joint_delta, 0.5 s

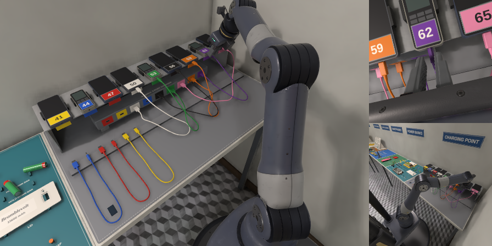R joints 36 37 48 18 70 -36, 606 -314 144, 51 -2 -86, -4 -100 0, 15. Torso joints 324. Base. Camera 59 309 597, 52 -44 -73, -66 -75 -2

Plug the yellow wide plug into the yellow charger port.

R432395648473441558509 B500500500
